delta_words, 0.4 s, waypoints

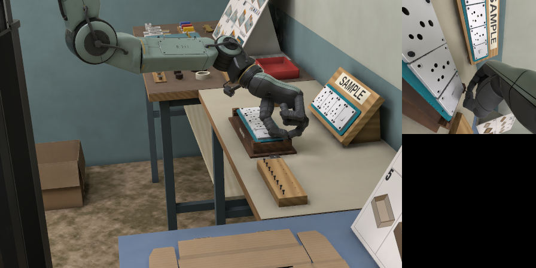R 185 575 1462, 10 73 -68, 99 0 14, 0, tips 22 47 128, 25 65 131, 8 52 83, -13 50 74. Base. Camera 619, -2 36 93, 100 4 0

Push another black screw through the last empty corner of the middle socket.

R away 2 tipaway 12 tipleft 2t500502499i500498499m500500501r500500500 B500500500
